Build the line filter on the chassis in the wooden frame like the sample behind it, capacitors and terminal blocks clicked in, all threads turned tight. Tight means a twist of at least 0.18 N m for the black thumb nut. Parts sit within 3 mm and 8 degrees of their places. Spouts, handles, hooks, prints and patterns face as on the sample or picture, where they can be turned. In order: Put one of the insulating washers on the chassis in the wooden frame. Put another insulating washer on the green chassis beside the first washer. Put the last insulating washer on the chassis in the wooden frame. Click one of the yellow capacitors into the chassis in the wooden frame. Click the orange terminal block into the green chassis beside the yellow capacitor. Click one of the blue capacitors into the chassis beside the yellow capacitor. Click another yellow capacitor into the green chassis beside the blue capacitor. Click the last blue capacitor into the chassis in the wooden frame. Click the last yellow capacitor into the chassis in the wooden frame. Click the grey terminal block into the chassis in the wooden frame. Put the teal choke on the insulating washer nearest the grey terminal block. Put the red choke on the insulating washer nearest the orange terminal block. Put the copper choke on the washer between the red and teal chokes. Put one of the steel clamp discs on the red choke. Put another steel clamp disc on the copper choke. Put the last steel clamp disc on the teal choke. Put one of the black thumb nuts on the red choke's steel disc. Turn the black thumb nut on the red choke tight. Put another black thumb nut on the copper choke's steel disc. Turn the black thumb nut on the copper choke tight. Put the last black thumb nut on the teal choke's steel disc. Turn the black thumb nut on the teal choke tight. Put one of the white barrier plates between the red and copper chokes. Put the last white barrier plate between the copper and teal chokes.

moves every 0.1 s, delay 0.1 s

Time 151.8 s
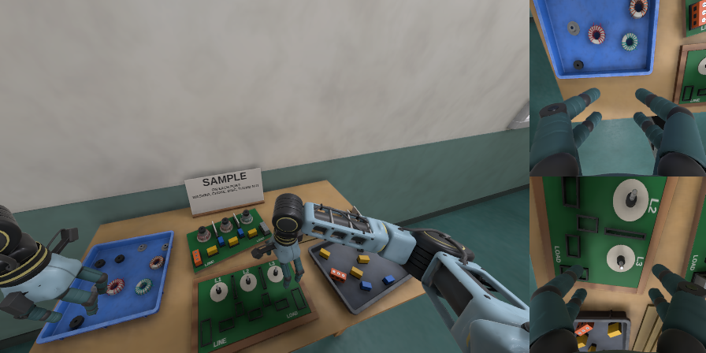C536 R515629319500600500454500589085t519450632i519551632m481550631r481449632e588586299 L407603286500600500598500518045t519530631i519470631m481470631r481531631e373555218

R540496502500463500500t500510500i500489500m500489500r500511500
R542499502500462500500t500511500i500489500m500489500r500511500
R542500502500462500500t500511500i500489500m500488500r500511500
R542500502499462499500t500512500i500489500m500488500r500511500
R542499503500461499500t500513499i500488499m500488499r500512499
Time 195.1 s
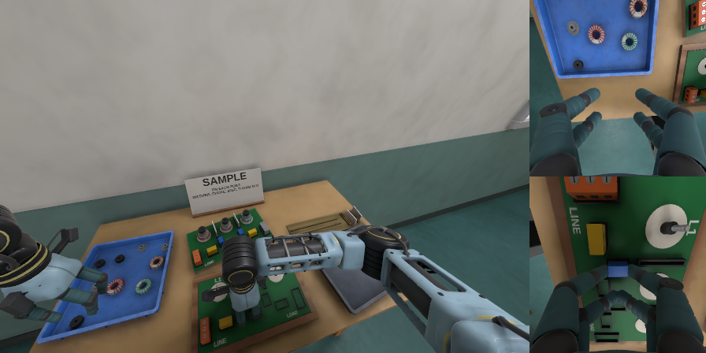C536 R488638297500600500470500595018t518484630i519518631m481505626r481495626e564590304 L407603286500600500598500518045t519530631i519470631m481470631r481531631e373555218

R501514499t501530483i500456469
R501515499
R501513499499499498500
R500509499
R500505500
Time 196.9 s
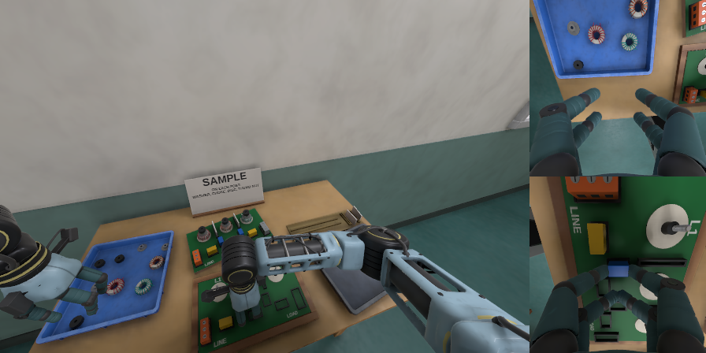C536 R488638297500600500469500595020t519483630i519519631m481505627r481494627e564590304 L407603286500600500598500518045t519530631i519470631m481470631r481531631e373555218

hold
hold
Rt500499500i500501500m500506501r500495501
Rt500498501m500511503r500490503
Rt500498501m500512503r500489503
Rt500498501i500501500m500510503r500490503
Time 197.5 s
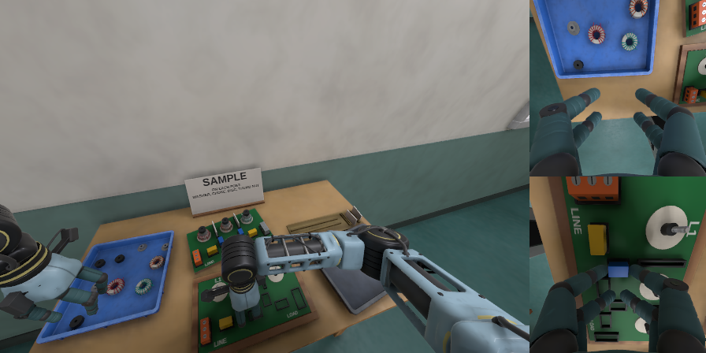C536 R488638297500600500469500595027t519479630i519522631m481512628r481488628e564590304 L408603286500600500598500518045t519530631i519470631m481470631r481531631e373555218

hold
Rt500499500m500504501r500496501
R501497499t500499500
R501492499
R501484499
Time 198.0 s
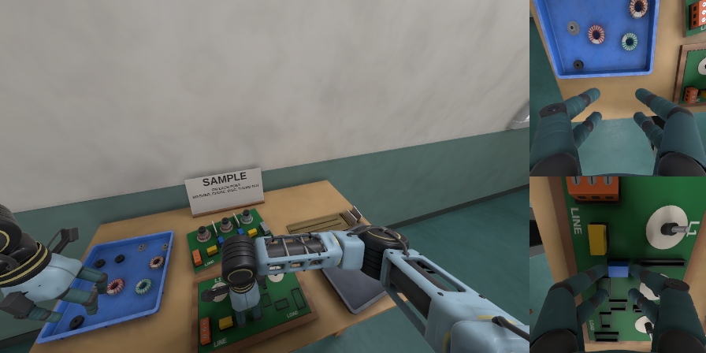C536 R488637297500600500469501595030t519477631i519523631m481522631r481478630e564590304 L408603286500600500598500518045t519530631i519470631m481470631r481531631e373555218

R501475500
R504473501500501500500t500502500i500497500m500497500r500503500e500484507
R508477503500503500500t500509497i500487496m500487496r500513496e506479509
R517485508500507500500t500503499i500495499m500495499r500505499e517479507
R528492514500511500500t500510497i500484495m500485495r500515495
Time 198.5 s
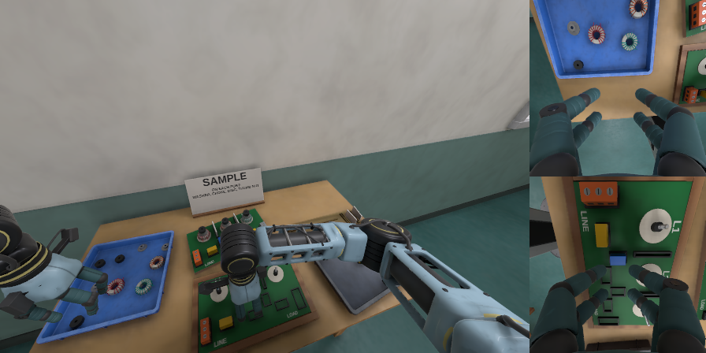C536 R489628297500600500471500596024t519480630i519520630m481519630r481481630e564585306 L408603286500600500598500518045t519530631i519470631m481470631r481531631e373555218

R540496520500516500500t500497502i500505502m500505502r500495502
R548499524500519500500
R553500526500521500500i500509503
R555500527500522499500
R555500527500522499500
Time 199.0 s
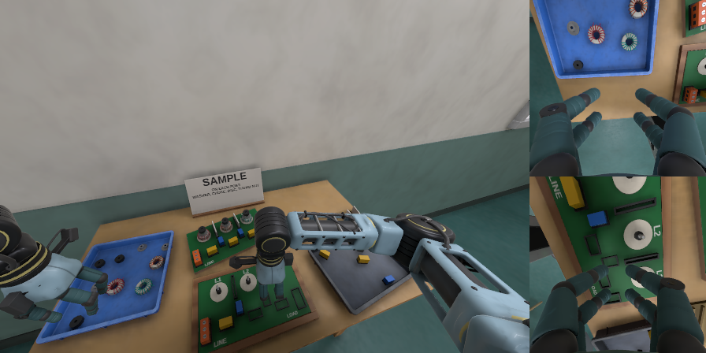C536 R506626306499600500494500600022t519480631i519519630m481519630r481482630e582580304 L408603286500600500598500518045t519530631i519470631m481470631r481531631e373555218

R555500527500522499500
R554500527500522500500
R555500528500522499500
R555500528501522499500
R555499528501522499500
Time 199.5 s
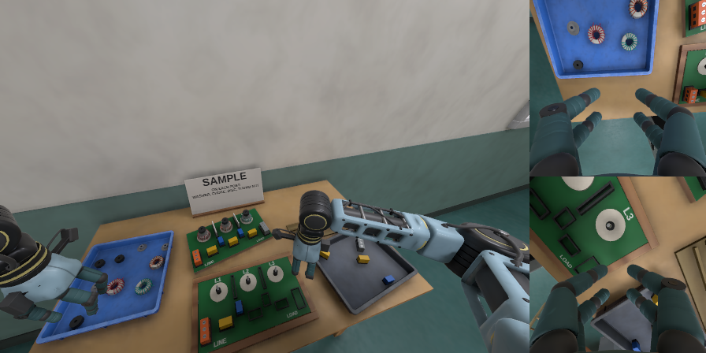C536 R530626318499600499528501596024t519480631i519520631m481520631r481480631e602576293 L407603286500600500598500518045t519530631i519470631m481470631r481531631e373555218

R552502526501521499500
R548507523500519499500
R539510519500515500500
R528512513500511500500
R517510508501507500500
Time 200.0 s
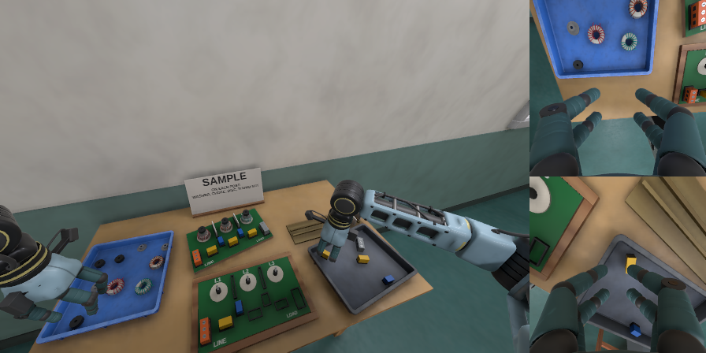C536 R552628330500600499556501583024t519480631i519520631m481520631r481480631e612571283 L407603286500600500598500518045t519530631i519470631m481470631r481531631e373555218

hold
hold
hold
R500500499
hold
R500504499
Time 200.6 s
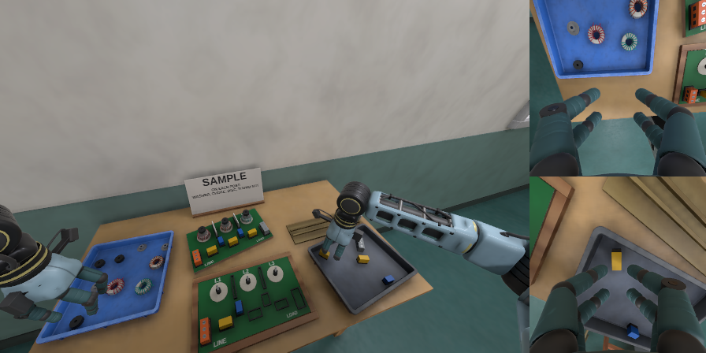C536 R556631332500600500561500580024t519480631i519520631m481520631r481480631e613571281 L407603286500600500598500518045t519530631i519470631m481470631r481531631e373555218

R499509499
R499514498
R499516499
R500515499
R500512499
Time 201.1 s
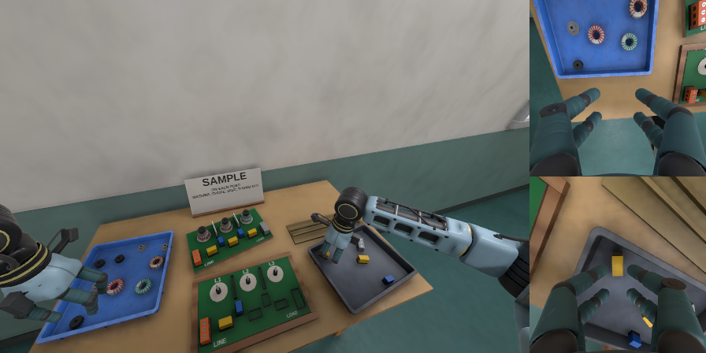C536 R556636332500600500561500580024t519480631i519520631m481520631r481480631e613572281 L407603286500600500598500518045t519530631i519470631m481470631r481531631e373555218

R500509499
R500506499
hold
hold
hold
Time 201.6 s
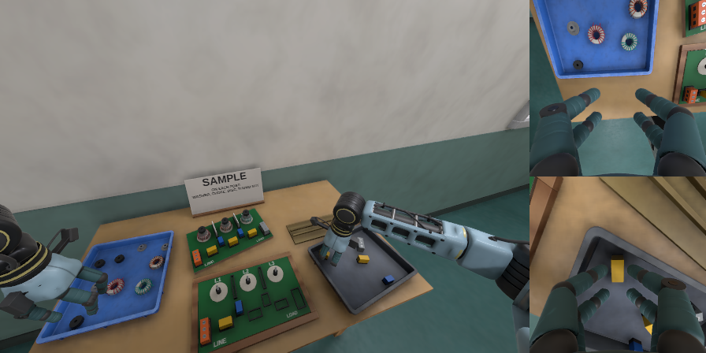C536 R556639332500600500561500580024t519480631i519520631m481520631r481480631e613574281 L407603286500600500598500518045t519530631i519470631m481470631r481531631e373555218

Rt500505500i500495500m500496500r500504500
hold
R501500499t500505500i500495500m500496500
Rt500505500i500495500m500496500r500504500
Rt500505500i500495500m500496500
Rt499500500i500501500m500496501r500504501
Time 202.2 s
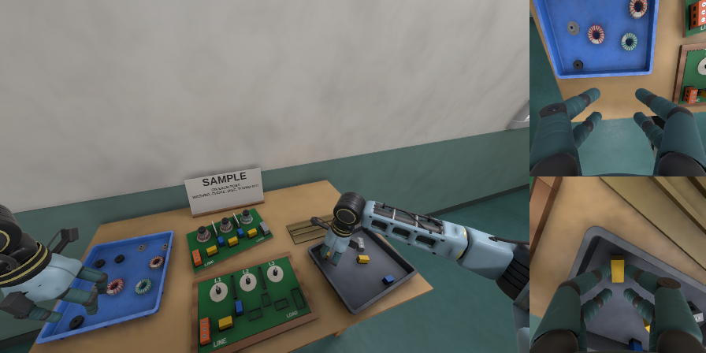C536 R556640332500600500561500580013t519486631i519515631m481515631r481485631e613574281 L407603286500600500598500518045t519530631i519470631m481470631r481531631e373555218

Rt500499500i500500499m500496501r500504501
Ri500500499m500495500r500504500
Rm500494500r500505500
Rm500494500r500506500
Rm500495500
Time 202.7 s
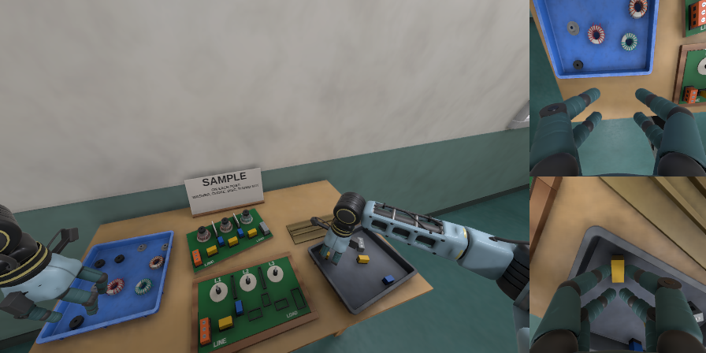C536 R556640332500600500561500580014t519485632i519516631m481508631r481491631e613574281 L407603286500600500598500518045t519530631i519470631m481470631r481531631e373555218

Rt500505498i500495498m500495497r500505497
Rt500513495i500483493m500484491r500516491
Rt500519491i500473486m500474483r500525483
Rt500520490i500470483m500472481r500527481
Ri500470483r500527482
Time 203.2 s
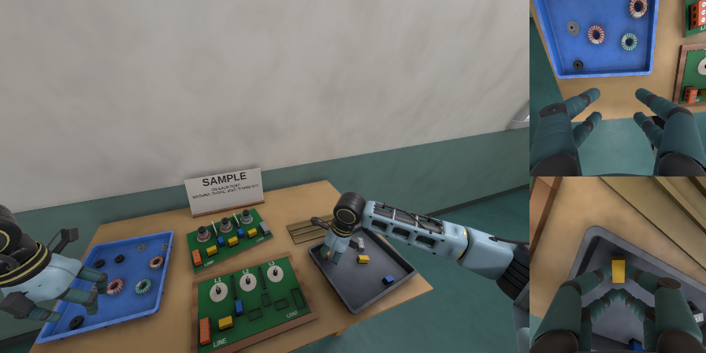C536 R556640332500600500561500580009t519488630i519514630m481505630r481495630e613574281 L407603286500600500598500518045t519530631i519470631m481470631r481531631e373555218

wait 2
R500495499
R499489499
R496480497500498500500
R492474493500496500500
R483475488500492500500
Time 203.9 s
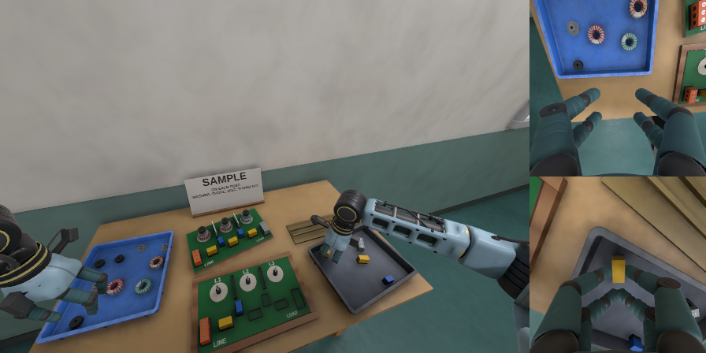C536 R555636331500600500560500580009t519488630i519514630m481505630r481495630e613573281 L407603286500600500598500518045t519530631i519470631m481470631r481531631e373555218

R474481481500488500500
R465489475500483499500
R459495472500480500500
R455498469499478500500e480510520
R454500468499478500500e476511522
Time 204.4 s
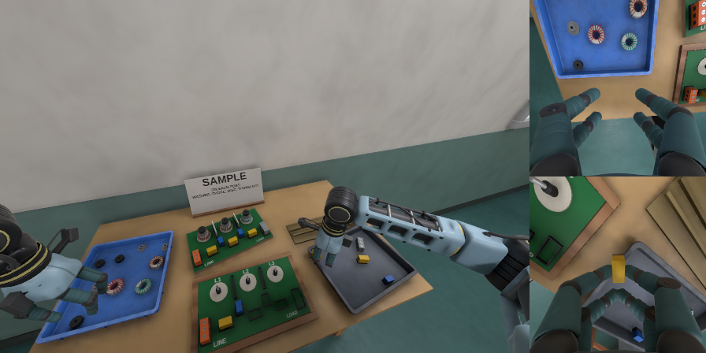C536 R543629323500600501543499590009t519488630i519514630m481505630r481495630e610574285 L407603286500600500598500518045t519530631i519470631m481470631r481531631e373555218

R454500468500478500500e472512523
R454500468500478500500e469513523
R454499468500477501500
R454499467499477501500
R454499468499478501500
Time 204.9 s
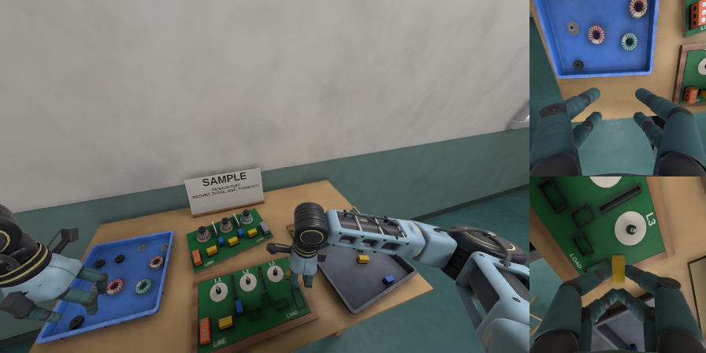C536 R523629310501600500510500599009t519488630i519514630m481505630r481495630e597579295 L407603286500600500598500518045t519530631i519470631m481470631r481531631e373555218

R455501468500479500500
R459505471500480500500
R465509475500483501500
R475513481499487501500
R484513487500492501500
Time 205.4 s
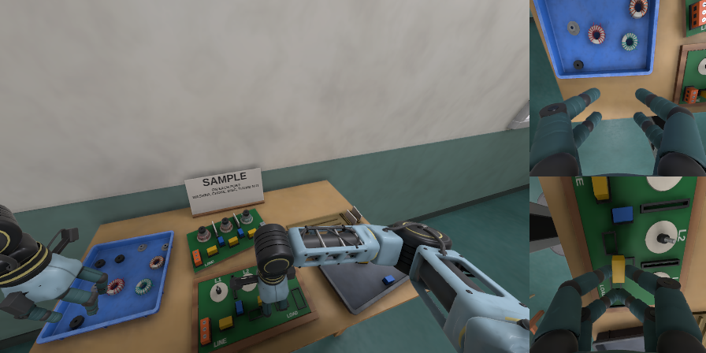C536 R503631297501600500478500598009t519488630i519514630m481505630r481495630e579585303 L408603286500600500598500518045t519530631i519470631m481470631r481531631e373555218

R493509493500496501500
hold
R500501499
hold
hold
R501500500
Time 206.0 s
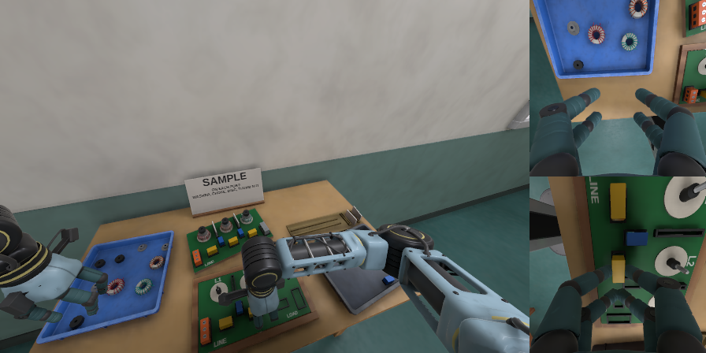C536 R499634294500600500471500596009t519488630i519514630m481505630r481495630e574587303 L408603286500600500598500518045t519530631i519470631m481470631r481531631e373555218

R502501500500499500500
R502503500
R502504500
R501504500t500518491i500469482
R501503499
R501503499
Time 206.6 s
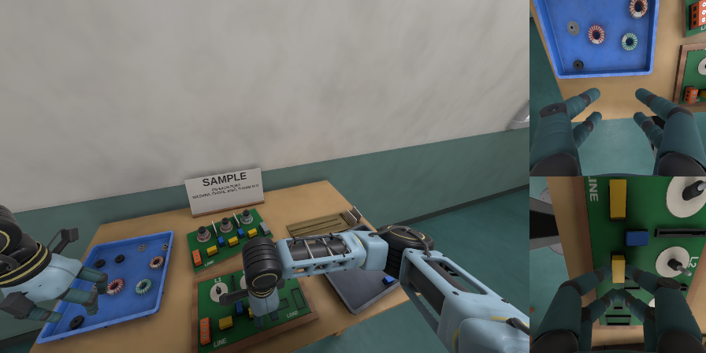C536 R499636294500600500470500596009t519488630i519514630m481505630r481495630e574588303 L408603286500600500598500518045t519530631i519470631m481470631r481531631e373555218

R501503499
hold
R501501499
hold
hold
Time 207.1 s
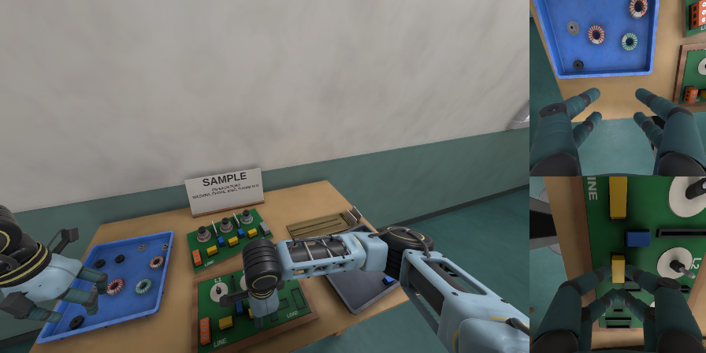C536 R499637294500600500470500595009t519488630i519514630m481505630r481495630e575588303 L408603286500600500598500518045t519530631i519470631m481470631r481531631e373555218

R501503499t500521489i500465478m500468477r500531478
R501505499t500527484i500459469m500463468r500537469
R501508499i500459468m500462467r500537468
R501510499m500462466
R501512499t500527484i500459468
R501514499t500528482i500459469
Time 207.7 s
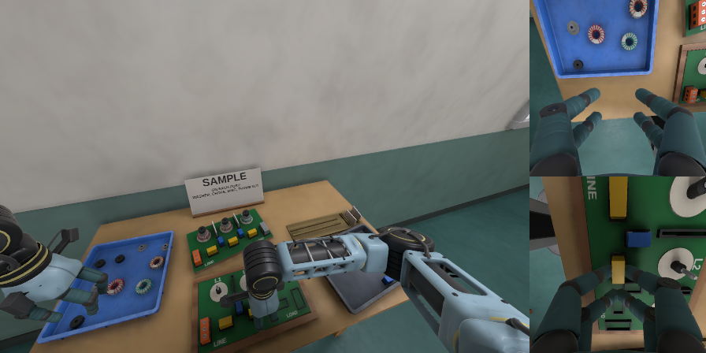C535 R499638294499600500470499595008t519489630i519513630m481504630r481495630e575589303 L407603286500600500598500518045t519530631i519470631m481470631r481531631e373555219

R501515499
R501515499
R501512499t500527484i500460471
R501507499
R501504500
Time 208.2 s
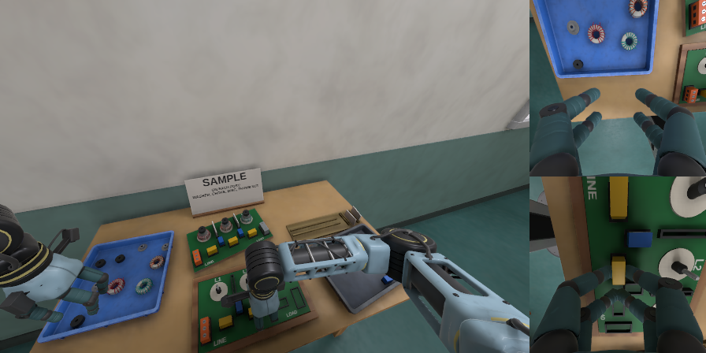C535 R499638294498600500470499595008t519489628i519513629m481504630r481495630e575589303 L407604286500600500598500518045t519530631i519470631m481470631r481531631e373555219

R501501500
R501500499
hold
hold
R501500499
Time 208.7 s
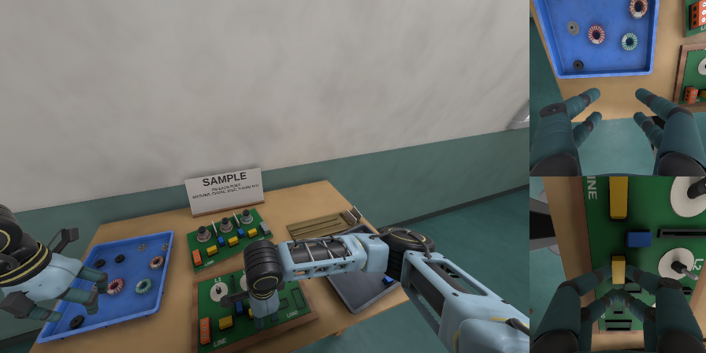C536 R499638294499600500470500595008t519489629i519513629m481504630r481495630e575589302 L407603286500600500598500518045t519530631i519470631m481470631r481531631e373555218

R501498499
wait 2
Rt500522489i500467480m500469477r500531478
Rt500508497i500488495m500488494r500512494
Rt500499500i500501500m500501500r500499500
Rt500497500i500503500m500503500r500497500
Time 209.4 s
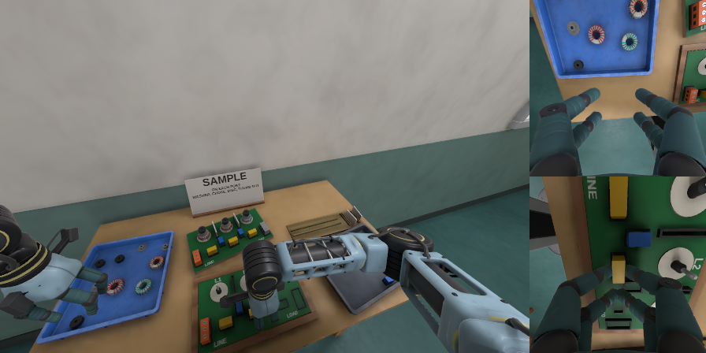C536 R499637294500600500470500596010t519488630i519514630m481505630r481494630e575589302 L408603286500600500598500518045t519530631i519470631m481470631r481531631e373555218

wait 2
Rt500498500i500502500m500502500r500498500
Rt500501500
Rt500499500i500501500m500509500r500492500
Rt500498501i500499501r500492501
Rt500497501i500499501m500508501r500493501
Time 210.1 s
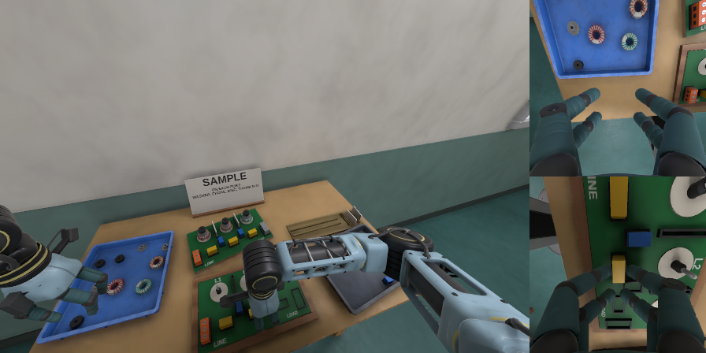C536 R499637294500600500470500595017t519485630i519518630m481512630r481488630e575589303 L408603286500600500598500518045t519530631i519470631m481470631r481531631e373555218

Ri500500501r500496501
Rt500498501
Rr500498500
R501498500
R501493500
R501486499e499493504
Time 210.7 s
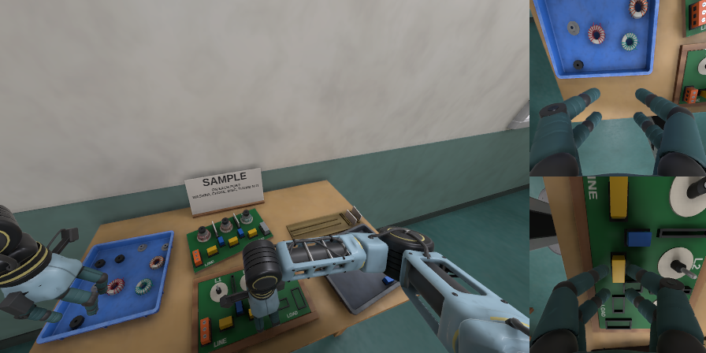C536 R499637294500600500470500595020t519482631i519518631m481518631r481482631e575589303 L408603286500600500598500518045t519530631i519470631m481470631r481531631e373555218

R501481499e498489506
R502481500t500494500i500506500m500506500r500494500e499491505
R507487501500497500500t500493500i500507500m500507500
R515493503500493500500
R530498507500487500500t500498500r500497500
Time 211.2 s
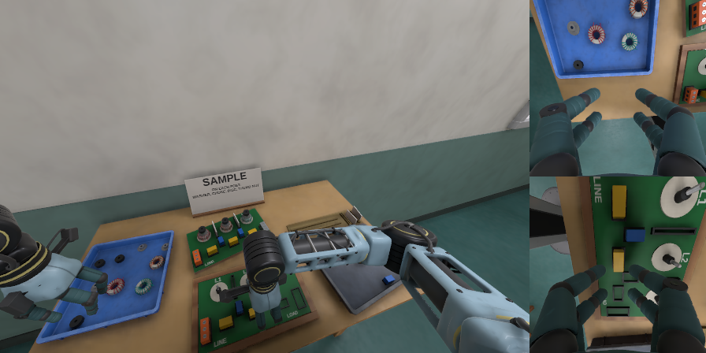C536 R500630294500600500468500595031t519476631i519523631m481523631r481477631e575585304 L408603286500600500598500518045t519530631i519470631m481470631r481531631e373555218

R543499511500480500500
R555500514500475500500
R562500515500472500500
R565500516500470499500
R565500516500469499500
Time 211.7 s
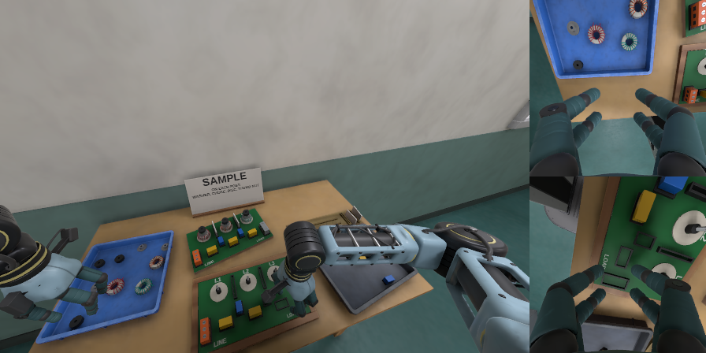C536 R521630300499600500439499579034t519475631i519525631m481525631r481475631e595579297 L407603286500600500598500518045t519530631i519470631m481470631r481531631e373555218

R565500517500469499500
R565500516500469499500
R566500517500470499500
R566499516500470499500
R566499517500469499500
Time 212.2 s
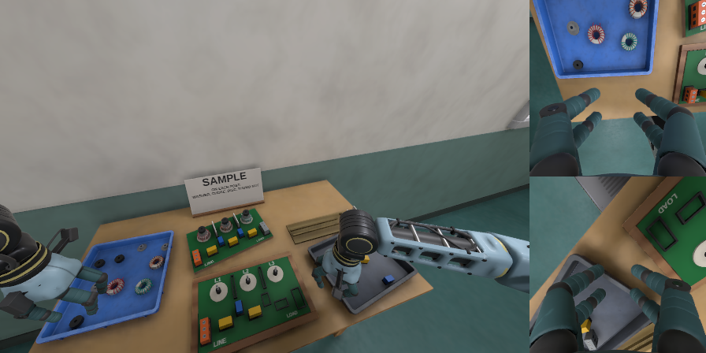C536 R550630307499600500410500543034t519475631i519525631m481525631r481475631e617567277 L407603286500600500598500518045t519530631i519470631m481470631r481531631e373555218

R565500516500469499500
R565500517500469499500
R564500516500469500500
R561499516501471500500
R555500514501473499500
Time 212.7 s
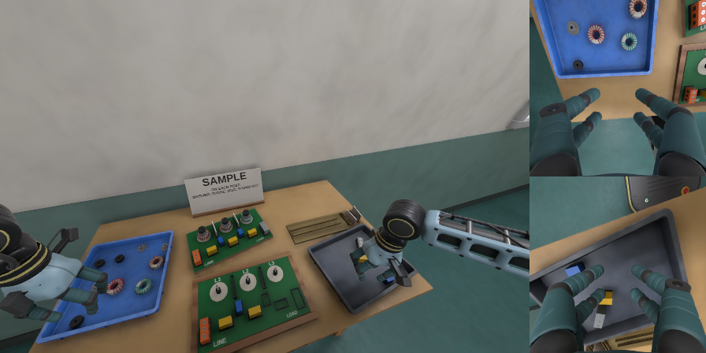C536 R579630315499600499400499497034t519475631i519525631m481525631r481475631e625556258 L407603286500600500598500518045t519530631i519470631m481470631r481531631e373555218

R543502510501479499500
R529505507500486499500
R515504503500493499500
hold
hold
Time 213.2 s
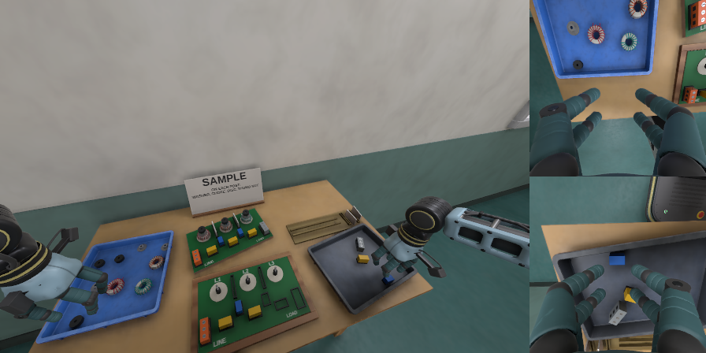C536 R593631319500600500404499473034t519475631i519525631m481525631r481475631e625553253 L407603286500600500598500518045t519530631i519470631m481470631r481531631e373555218

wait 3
R499500499
hold
R499500499
hold
hold
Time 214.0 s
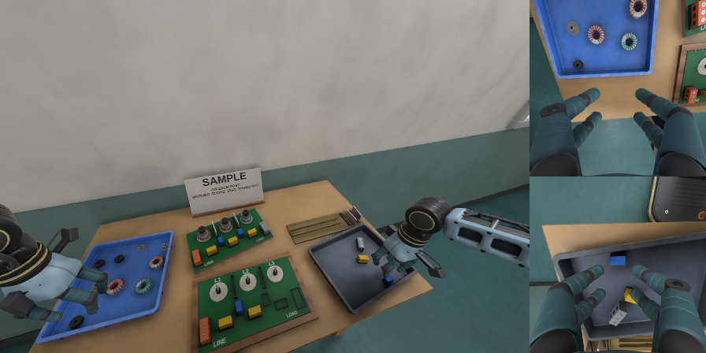C536 R593632319500600500404500473034t519475631i519525631m481525631r481475631e625553253 L407603286500600500598500518045t519530631i519470631m481470631r481531631e373555218

R499501499500494500500t500499500m500501500
R498504498500489500500
R498507498500486500500
R498510498500486500500
R499513498501489500500
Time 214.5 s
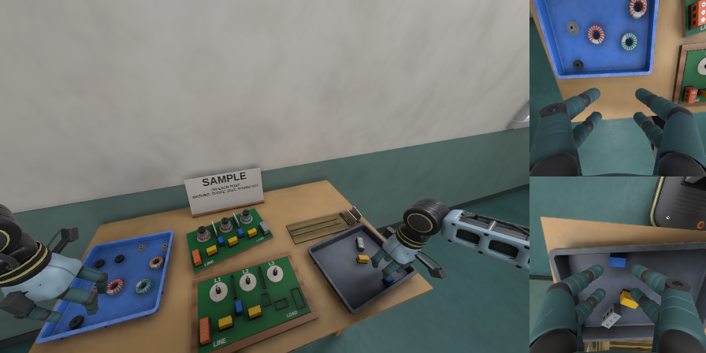C536 R593633318500600499408500461035t519474631i519525631m481526631r481475631e625554254 L407603286500600500598500518045t519530631i519470631m481470631r481531631e373555218

R499514498501493500500
R499513498
R500510499
R500507499
R500505499
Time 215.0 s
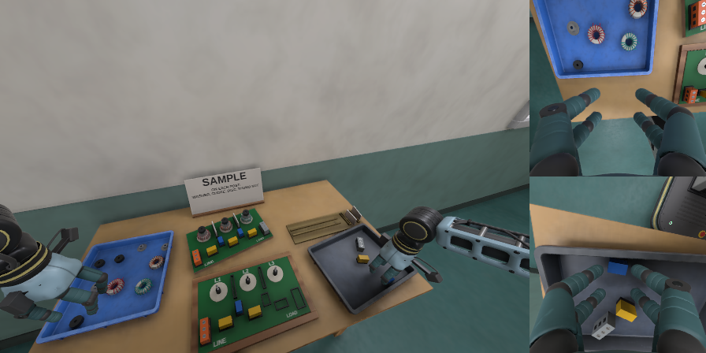C536 R593639318500600500412500453035t519474631i519525631m481526631r481475631e625555255 L407603286500600500598500518045t519530631i519470631m481470631r481531631e373555218

hold
hold
hold
Rt500512500i500488500m500488500r500512500
Rm500487500
Rt500513500i500488500m500487500r500512500
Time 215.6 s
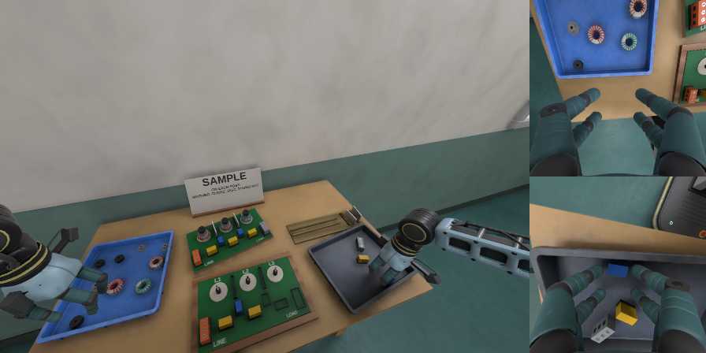C536 R593640318500600500412500453030t519476631i519523631m481524631r481477631e625555255 L407603286500600500598500518045t519530631i519470631m481470631r481531631e373555218

Rt500503498i500494498m500495498r500504498
Rt500510494i500481491m500487492r500513493
Rt500517490i500470483m500478486r500522486
Rt500519491i500470483m500479487r500522487
Rt500522491i500469484m500483490r500518490
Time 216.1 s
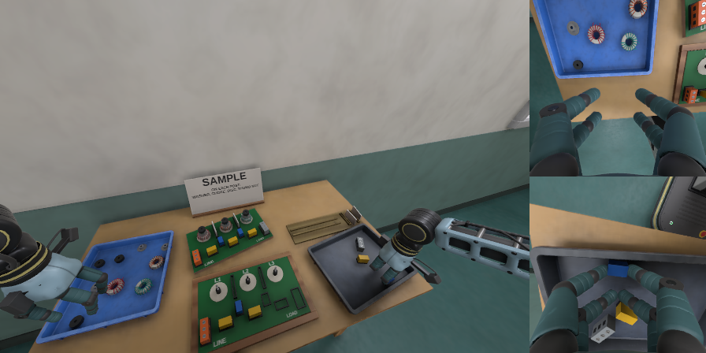C536 R593640318500600500412500453020t519482630i519518631m481506626r481494626e625555255 L407603286500600500598500518045t519530631i519470631m481470631r481531631e373555218

hold
hold
R500495499t500521491
R500489499
R500480499
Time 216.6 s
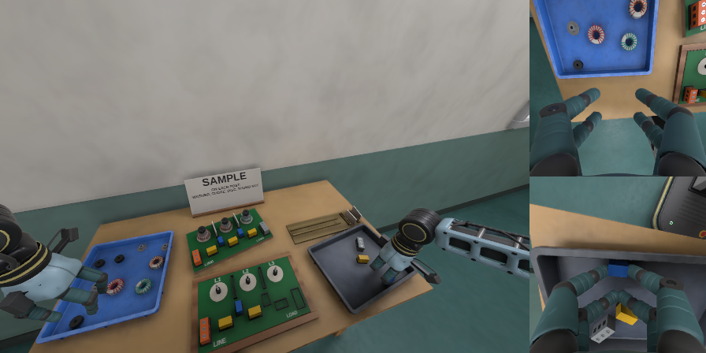C536 R593640318500600500412500453019t519483630i519518631m481505626r481495626e625555255 L407603286500600500598500518045t519530631i519470631m481470631r481531631e373555218

R499474499e501498494
R494475499500502500500e501500495
R488481498500506500500
R475489495499513500500
R463495493500520500500
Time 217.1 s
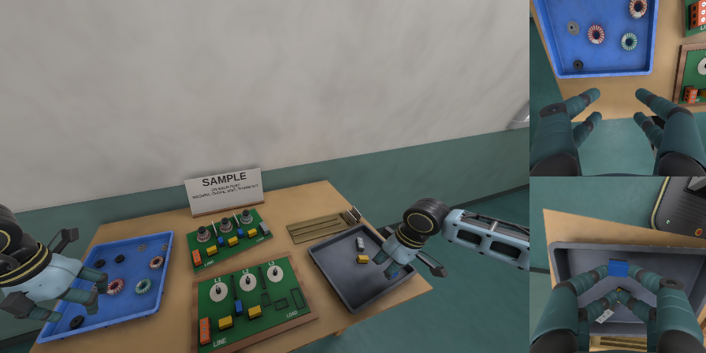C535 R591631318500600500410501456019t519483630i519518631m481505626r481495626e625554253 L407603286500600500598500518045t519530631i519470631m481470631r481531631e373555218

R451498490500526501500
R444499489500530501500t500520492i500468483
R441500488500532501500
R440500489500533500500
R439500489500533500500
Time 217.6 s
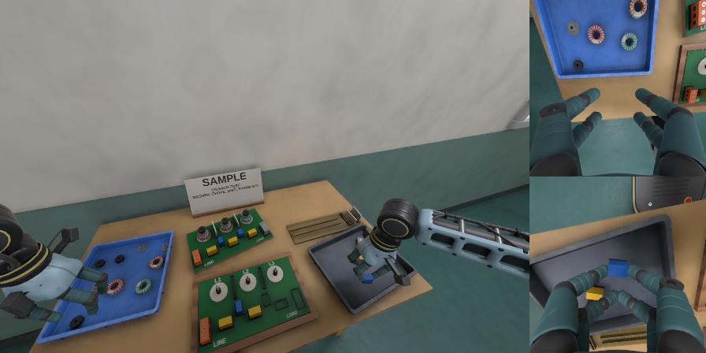C536 R570630314500600500400500493019t519483630i519518631m481505626r481495626e624559262 L407603286500600500598500518045t519530631i519470631m481470631r481531631e373555218

R439499488500533501500
R440499488500533501500
R440499488500533501500e468523545
R440500488500533501500e462522545
R440500489500533501500e457521543
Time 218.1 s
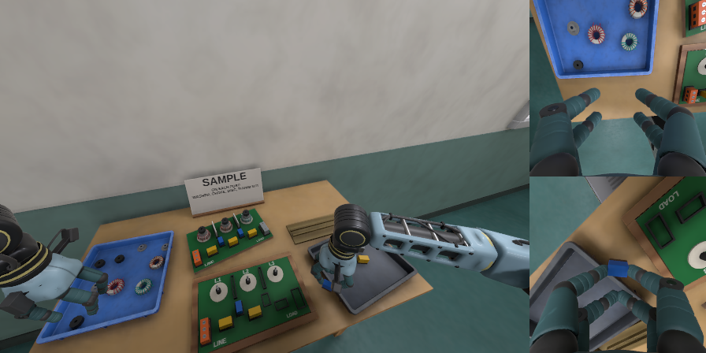C536 R543629310501600500409501542019t519483630i519518631m481505626r481495626e614570281 L407603286500600500598500518045t519530631i519470631m481470631r481531631e373555218

R440500489500533501500
R441500488500533501500
R445504489501531501500
R451509490501527501500
R463513492500520501500
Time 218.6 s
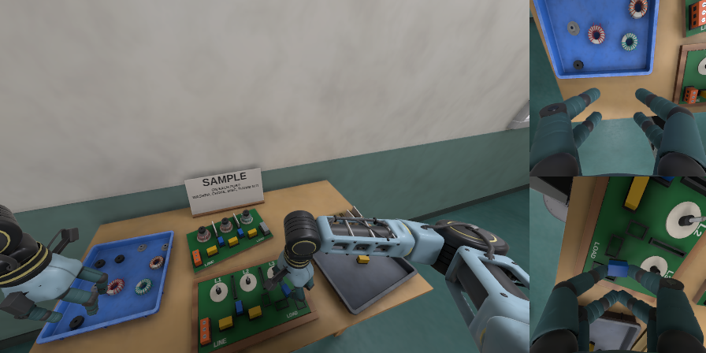C536 R517630305501600500440501580019t519483630i519518631m481505626r481495626e592579299 L407603286500600500598500518045t519530631i519470631m481470631r481531631e373555218

R476514494500514501500
R489510497
hold
hold
hold
